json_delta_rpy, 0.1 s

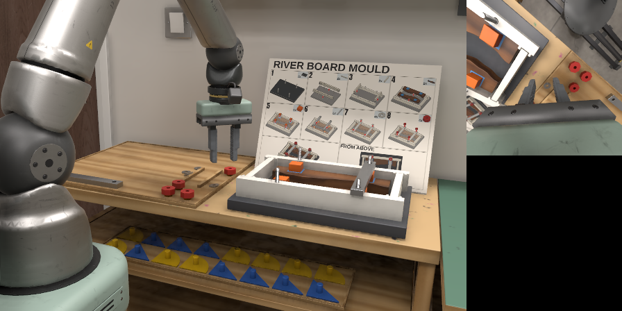R 495 -94 96, 0 0 -100, -66 75 0, 36. Base. Camera -430 -472 375, 90 35 -27, 36 -93 2

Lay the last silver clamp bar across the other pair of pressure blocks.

{"arm": {"position": {"x": -4.0, "y": 26.6, "z": -1.6}, "rotation": {"roll": 0.3, "pitch": 0.2, "yaw": 3.8}}}
